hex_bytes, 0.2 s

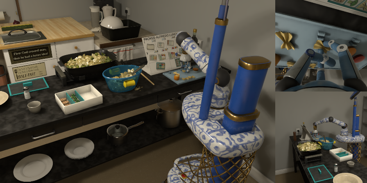R 403 837 1826, 9 100 2, 97 -9 23, 24, tips 0 29 102, 14 7 147, -14 6 147. Base. Camera 1690, 1 50 87, 100 -2 0

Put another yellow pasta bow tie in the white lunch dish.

8038057DA800800800DB68008008008137FA8017F48237FF800800800
